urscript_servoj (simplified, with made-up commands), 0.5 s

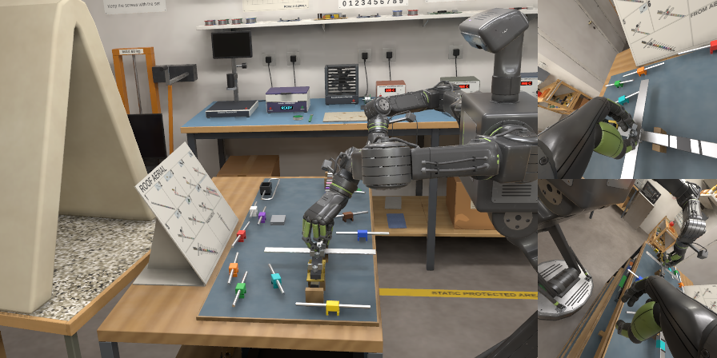R joints 63 87 -63 128 118 -68 -56, 297 -256 124, -1 0 -100, -1 100 0, 32, tips 15 23 124, 24 71 125, 7 71 126, -10 40 66, -21 39 59. L joints 97 31 -108 114 58 -94 122, 472 137 81, -1 0 -100, -80 -60 1, 16, tips 14 -31 125, 24 -62 126, 6 -62 125, -10 -40 67, -21 -39 60. Torso joints 409. Base. Camera 379 1431 683, 15 -94 -31, -99 -14 -5
right: servoj([1.0938, 1.5110, -1.1046, 2.2273, 2.0676, -1.1801, -0.9709])
right: rq_move(169)
right: set_thumb([0.015, 0.023, 0.124])
right: set_index([0.024, 0.071, 0.125])
right: set_middle([0.007, 0.071, 0.126])
right: set_ring([-0.010, 0.040, 0.066])
right: set_little([-0.021, 0.039, 0.059])
left: servoj([1.6912, 0.5386, -1.8807, 1.9870, 1.0157, -1.6383, 2.1366])
left: rq_move(211)
left: set_thumb([0.014, -0.031, 0.125])
left: set_index([0.024, -0.062, 0.126])
left: set_middle([0.006, -0.062, 0.125])
left: set_ring([-0.010, -0.040, 0.067])
left: set_little([-0.021, -0.039, 0.060])
set_torso([0.409])
set_base([0.000, 0.000, 0.0000])

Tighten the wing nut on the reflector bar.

right: servoj([1.0914, 1.5112, -1.1067, 2.2219, 2.0686, -1.1798, -0.9781])
right: rq_move(168)
right: set_thumb([0.015, 0.024, 0.124])
right: set_ring([-0.010, 0.040, 0.065])
left: servoj([1.7757, 0.8447, -2.0008, 2.0528, 0.9870, -0.8536, 1.0480])
left: rq_move(213)
left: set_thumb([0.015, -0.031, 0.124])
left: set_index([0.024, -0.062, 0.125])
left: set_middle([0.006, -0.063, 0.125])
set_base([0.000, 0.000, -0.0003])
